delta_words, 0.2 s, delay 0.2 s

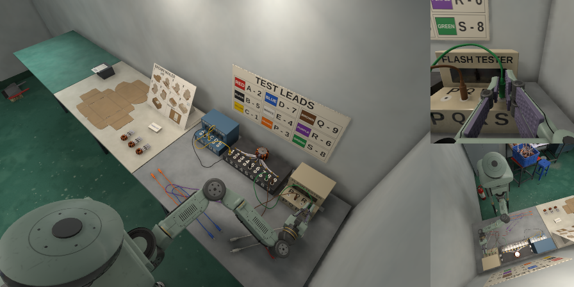R 386 1031 458, 68 0 73, 73 0 -68, 10. Base. Camera 1122, -3 77 64, 100 4 0

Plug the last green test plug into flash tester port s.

R down 13 tipleft 1 close 10
